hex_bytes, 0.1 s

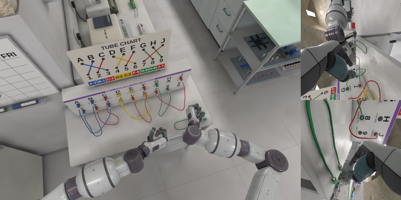R 332 1069 444, 76 50 42, -45 -6 89, 8, tips 21 38 153, 24 78 155, 9 54 93. L 42 990 292, 0 51 86, -100 6 -3, 8, tips 21 -38 153, 23 -78 155, 8 -54 93. Base. Camera 2002, 0 90 44, 100 0 0

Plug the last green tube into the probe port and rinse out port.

87B7F784B7EB7FF7FCEF4800800800800800800800800800800800800800800800F08800800800800800800800800800800800800
